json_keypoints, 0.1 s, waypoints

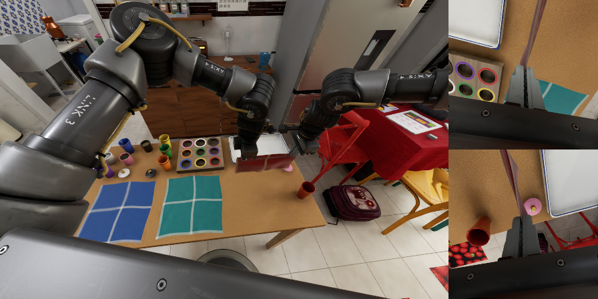R 544 -202 171, 12 3 -99, 96 26 12, 2. L 494 -9 172, 11 2 -99, -96 -25 -11, 2. Base. Camera 127 12 635, 64 10 -76, 15 -99 0
{"right": {"points": [530.3, -205.5, 290.6, 533.6, -205.0, 170.1, 554.7, -199.3, 172.7]}, "left": {"points": [480.4, -11.3, 290.8, 483.1, -11.3, 170.3, 504.2, -5.8, 172.8]}, "base": [0.0, 0.0, 0.000]}

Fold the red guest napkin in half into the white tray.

{"right": {"points": [549.0, -203.7, 290.5, 551.4, -203.3, 170.1, 570.6, -198.2, 172.2]}, "left": {"points": [497.9, -9.9, 290.7, 499.8, -9.8, 170.3, 519.1, -4.8, 172.3]}, "base": [-0.1, 0.0, 0.000]}
